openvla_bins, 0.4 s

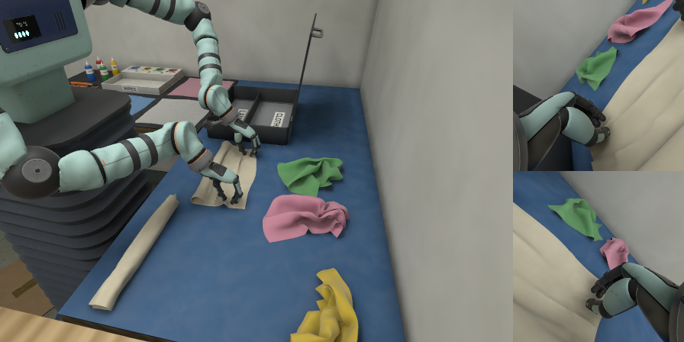R -74 71 789, 4 82 57, 97 11 -22, 11, tips 13 29 104, 17 53 105, 4 53 105. L -30 -59 970, 4 82 57, -97 -10 20, 11, tips 13 -31 103, 18 -54 105, 3 -54 105. Base. Camera 527, 0 -81 -58

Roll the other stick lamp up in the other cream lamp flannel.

130 125 125 128 127 130 106 128 121 128 129 131 128 128 132 128 128 128 128 128 128 128 90 128 132 128 128 128 128 129 128 128 128 128 128
